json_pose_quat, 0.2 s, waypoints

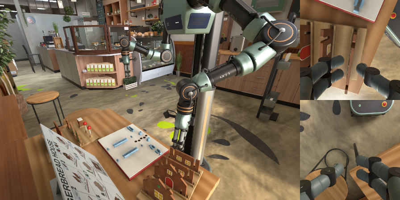R 389 -222 260, 0 0 -100, 0 100 0, 17, tips 0 -18 146, 12 17 147, -12 17 147. L 257 445 127, 5 4 -100, -73 -68 -7, 18, tips 0 18 145, 12 -17 147, -12 -17 147. Base. Camera 493 872 546, -22 -88 -42, -97 26 -2
{"right": {"position": [0.389, -0.222, 0.260], "rotation": [0.001, 0.000, -1.000, 0.001], "gripper": 0.017, "thumb": [0.000, -0.018, 0.146], "index": [0.012, 0.017, 0.147], "middle": [-0.012, 0.017, 0.147]}, "left": {"position": [0.257, 0.445, 0.127], "rotation": [0.029, -0.917, 0.397, -0.016], "gripper": 0.018, "thumb": [0.000, 0.018, 0.145], "index": [0.012, -0.017, 0.147], "middle": [-0.012, -0.017, 0.147]}, "base": [0.000, 0.000, 0.000]}

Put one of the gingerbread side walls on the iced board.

{"right": {"position": [0.388, -0.223, 0.260], "rotation": [0.000, 0.000, -1.000, 0.000], "gripper": 0.018}, "left": {"position": [0.255, 0.446, 0.112], "rotation": [0.032, -0.902, 0.429, -0.015], "thumb": [0.000, 0.019, 0.145], "index": [0.012, -0.017, 0.146], "middle": [-0.012, -0.017, 0.146]}}
